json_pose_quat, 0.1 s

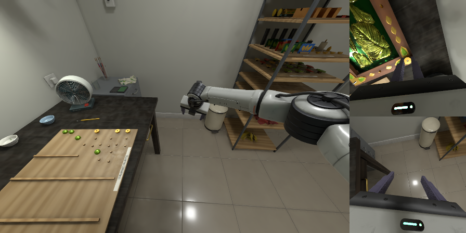R 688 -21 86, 52 0 -85, -22 -97 -14, 96. L 25 818 58, 1 0 -100, 21 98 0, 23. Base. Camera 154 11 526, 75 10 -65, 14 -99 0
{"right": {"position": [0.688, -0.021, 0.086], "rotation": [0.036, -0.954, 0.124, -0.270], "gripper": 0.096}, "left": {"position": [0.025, 0.818, 0.058], "rotation": [0.003, 0.105, 0.994, 0.001], "gripper": 0.023}, "base": [0.000, 0.000, 0.000]}

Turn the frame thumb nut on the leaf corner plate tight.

{"right": {"position": [0.688, -0.020, 0.086]}, "left": {"position": [0.025, 0.819, 0.058], "gripper": 0.038}}
